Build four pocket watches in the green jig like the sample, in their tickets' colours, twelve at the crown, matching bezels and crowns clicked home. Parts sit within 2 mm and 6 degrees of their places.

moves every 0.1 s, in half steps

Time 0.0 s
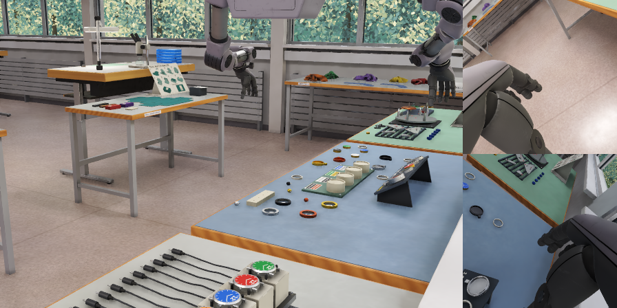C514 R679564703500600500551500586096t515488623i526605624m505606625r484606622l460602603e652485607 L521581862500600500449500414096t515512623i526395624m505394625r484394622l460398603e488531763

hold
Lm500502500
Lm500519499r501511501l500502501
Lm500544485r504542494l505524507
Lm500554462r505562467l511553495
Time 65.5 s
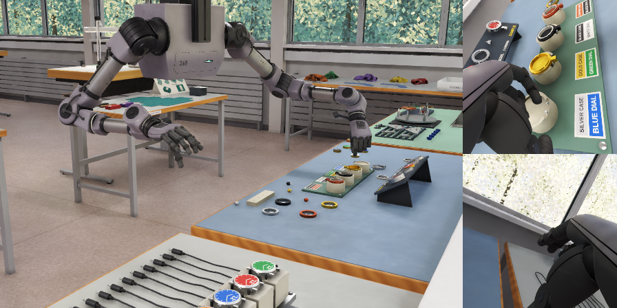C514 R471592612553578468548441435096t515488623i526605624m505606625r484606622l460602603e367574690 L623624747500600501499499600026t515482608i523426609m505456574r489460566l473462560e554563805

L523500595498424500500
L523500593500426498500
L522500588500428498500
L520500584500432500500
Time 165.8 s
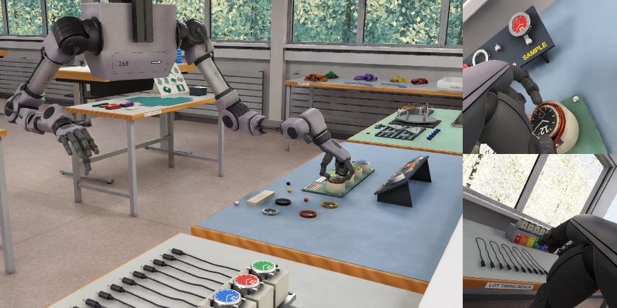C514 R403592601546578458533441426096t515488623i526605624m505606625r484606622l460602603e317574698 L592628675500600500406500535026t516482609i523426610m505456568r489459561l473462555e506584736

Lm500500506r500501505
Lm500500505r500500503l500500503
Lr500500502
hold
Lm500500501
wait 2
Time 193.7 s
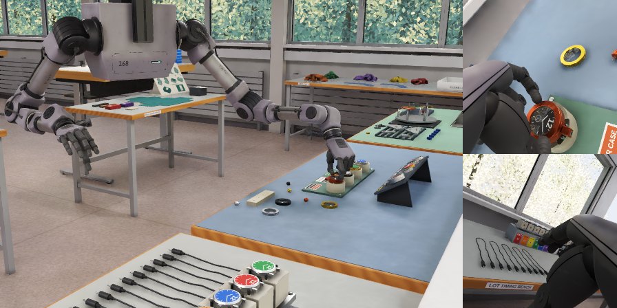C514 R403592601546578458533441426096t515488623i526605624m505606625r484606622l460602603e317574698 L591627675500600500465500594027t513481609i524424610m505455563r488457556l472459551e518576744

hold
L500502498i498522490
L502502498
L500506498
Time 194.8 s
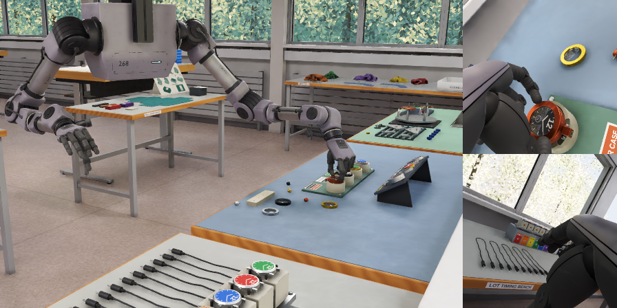C514 R403592601546578458533441426096t515488623i526605624m505606625r484606622l460602603e317574698 L592628675500600500465500594027t513482609i523425610m505455563r488457556l472459551e518576744

hold
Lt500501500i500498500
Li500498500
Lt500506502i500495505m500500501r500500501
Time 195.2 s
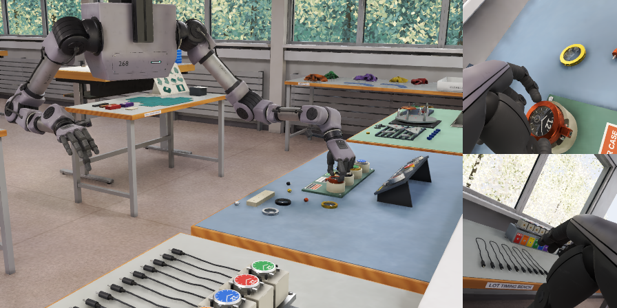C514 R403592601546578458533441426096t515488623i526605624m505606625r484606622l460602603e317574698 L591628675500600500465500594030t513484609i524423610m505455563r488457556l472459551e518576743

Lt502507505i500494507m500501505r500502505l500501504
Li500497505m500500506r500503506
Lt502501503i500500501m500500506r500502506l500501504
L500498500t501499501i500501499m500500505r500501505l500501504
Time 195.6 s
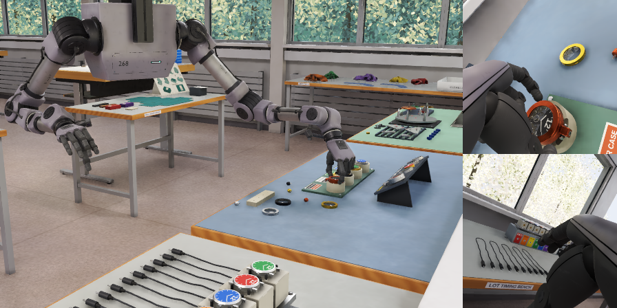C514 R403592601546578458533441426096t515488623i526605624m505606625r484606622l460602603e317574698 L591628675500600500465500594038t515490614i524418616m505456570r489460563l473461555e518576743

Lm500501505r500500504l500501504
Ll500501503
Ll500501502
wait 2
L500496500
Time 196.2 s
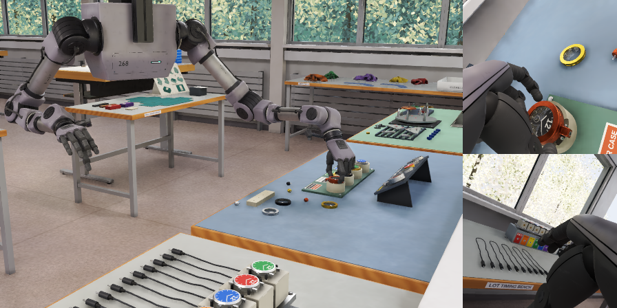C514 R403592601546578458533441426096t515488623i526605624m505606625r484606622l460602603e317574698 L591628675500600500465500594036t515489614i524419615m505457574r489460566l473462559e518576743

L500494500
L500492500
L500490500
L498488500
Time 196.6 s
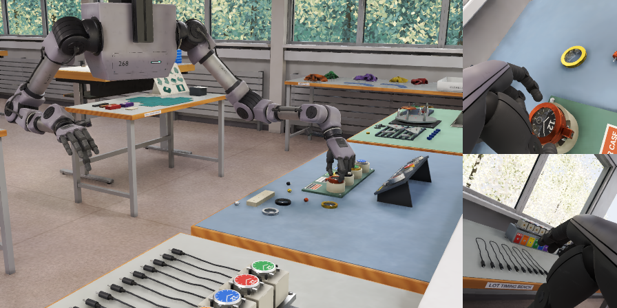C514 R403592601546578458533441426096t515488623i526605624m505606625r484606622l460602603e317574698 L591626675500600500465500594036t515489614i524419615m505457574r489460566l473462559e518576744

L492490495
L477496486
L460500476
L439502464
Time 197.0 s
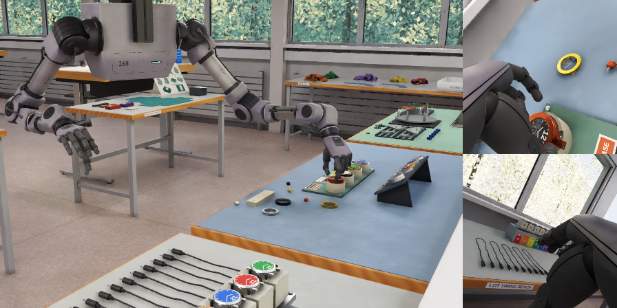C514 R403592601546578458533441426096t515488623i526605624m505606625r484606622l460602603e317574698 L587625672500600500465500594037t515489614i524419615m505457574r489460566l473462559e516578744

L422500454500502500500
L411500445
L407502443
L407502443500502500500
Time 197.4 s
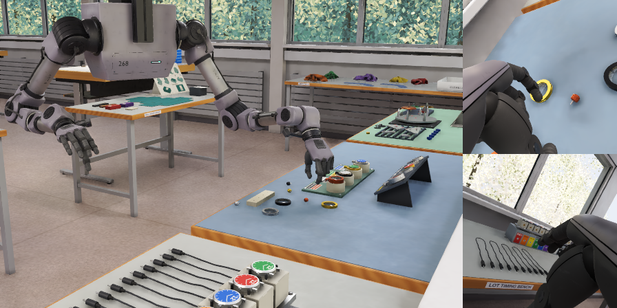C514 R403592601546578458533441426096t515488623i526605624m505606625r484606622l460602603e317574698 L568625661500600500465500594037t515489614i524419615m505457574r489460566l473462559e503586739

L409500445
L420500452
L434500459
L453500471500502502500
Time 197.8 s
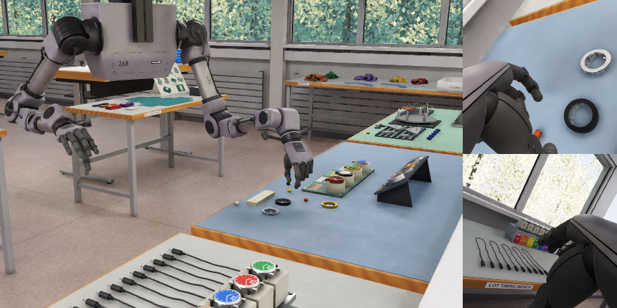C514 R403592601546578458533441426096t515488623i526605624m505606625r484606622l460602603e318574698 L551625650500600500466500594037t515489614i524419615m505457574r489460566l473462559e488591730

L473500483
L491500493
hold
L500500500
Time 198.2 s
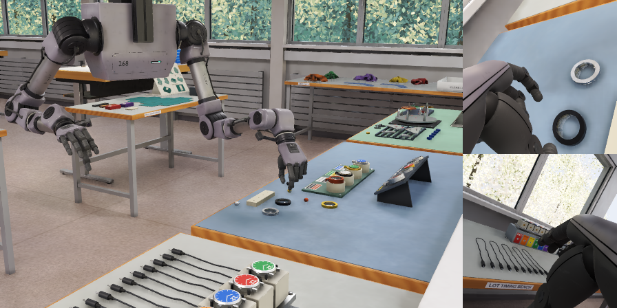C514 R403592601546578458533441426096t515488623i526605624m505606625r484606622l460602603e317574698 L547625648500600500467500594037t515489614i524419615m505457574r489460566l473462559e485592727

hold
L500504500
L494522497
L488540495
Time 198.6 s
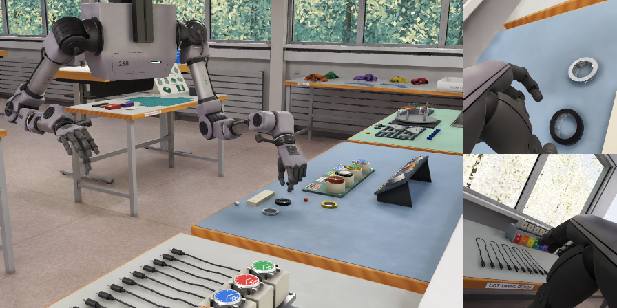C514 R403592601546578458533441426096t515488623i526605624m505606625r484606622l460602603e317574698 L546628647500600500467500594037t515489614i524419615m505457574r489460566l473462559e484592727

L486550495
L486548495
L492538497
L498524500
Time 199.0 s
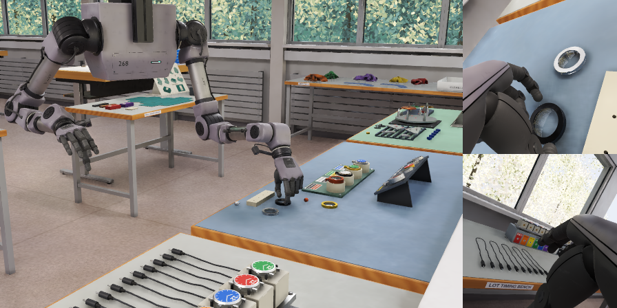C514 R402592601546578458533441426096t515488623i526605624m505606625r484606622l460602603e317574698 L544637646499600500467500594037t515489614i524419615m505457574r489460566l473462559e481592727

L500512500
L500508500
hold
L500502500t500499500
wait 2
Lt500496495i500503495
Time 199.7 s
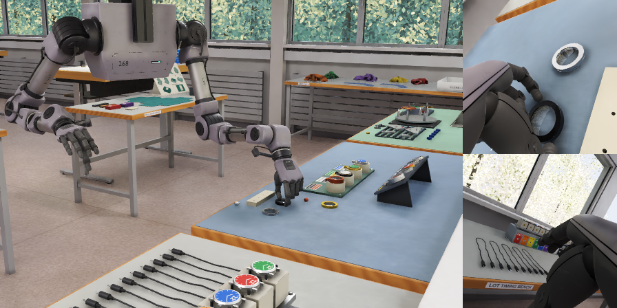C514 R403592601546578458533441426096t515488623i526605624m505606625r484606622l460602603e317574698 L544638647500600500467500594036t515489614i524419615m505457574r489460566l473462559e481593727

Lt501495495i500505495
Lt501495496i500505496
Lt500496498i500505499
Lt500496499
Lt500495499i500502499
Lt501493499i500504498m500500498r500500498l500500498
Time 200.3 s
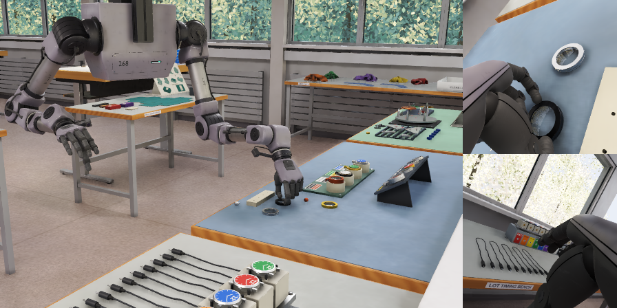C514 R403592601546578458533441426096t515488623i526605624m505606625r484606622l460602603e317574698 L544639646500600500467500594027t515483609i524424610m505457574r489460566l473462559e481593727

Lm500500497r500500497
Lm500500497r500500497l500500497
Lt500493499i499506499m500500497r500500497
Li499507498m500500497l500500498
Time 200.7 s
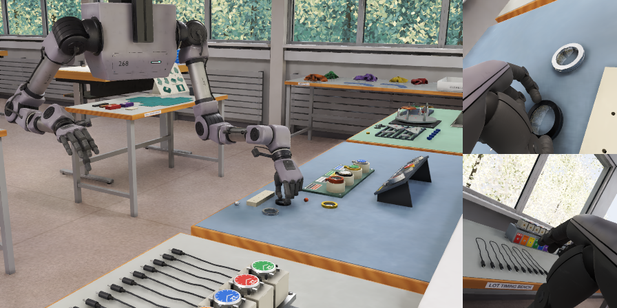C514 R403592601546578458533441426096t515488623i526605624m505606625r484606622l460602603e317574698 L544639646500600500467500594027t515482609i524424610m505456570r489460562l473462556e481593727

Lt501492499m500500497r500499498l500500498
hold
L500498500t501491498i499509497m500500497r500499497l500499498
L500494500
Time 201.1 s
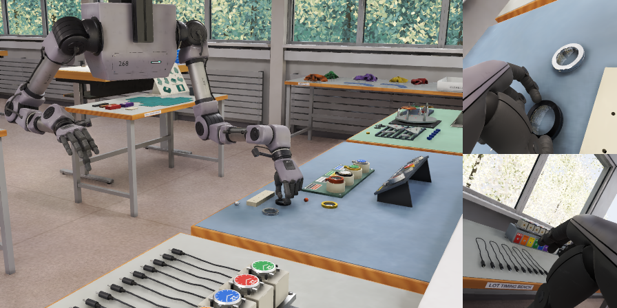C514 R403592601546578458533441426096t515488623i526605624m505606625r484606622l460602603e317574698 L544638646500600500467500594027t515482609i524424610m505456567r488459559l473462554e481593727

L500486500t501490498i499510497m500500497r500499497l500499498
L500476500
L506466505
L515452511m500499498r500499499l500499499
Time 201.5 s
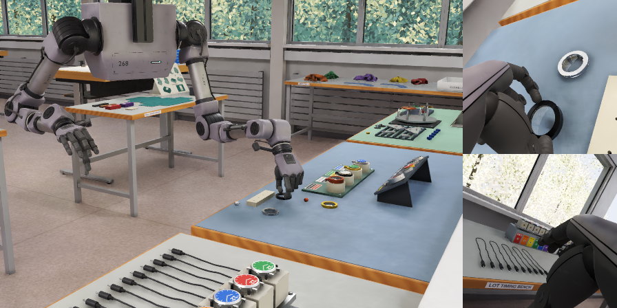C514 R402592601546578458533441426096t515488623i526605624m505606625r484606622l460602603e317574698 L545632647500600500467500594027t515482609i524424610m505456564r488458557l473461552e482592727

L532446525
L550448539
L569462555
L584480568
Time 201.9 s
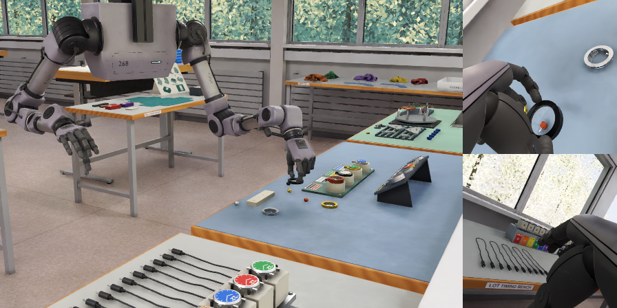C514 R403592601546578458533441426096t515488623i526605624m505606625r484606622l460602603e317574698 L554623655500600500467500594027t515482609i524424610m505455562r488457556l472460552e493590735

L593492577
L593498577
L595500578
L593500575
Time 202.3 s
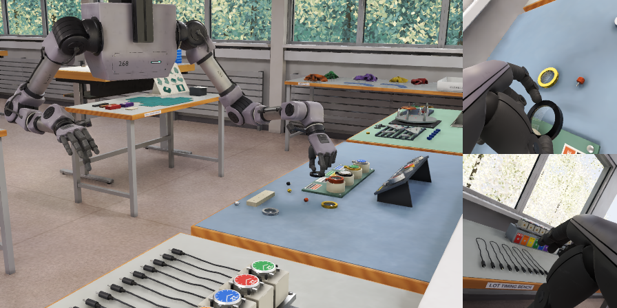C514 R403592601546578458533441426096t515488623i526605624m505606625r484606622l460602603e317574698 L577622674499600500467500594027t515482609i524424610m505455562r488457556l472460552e510581751

L595500578
L595500578
L586498569
L575498559
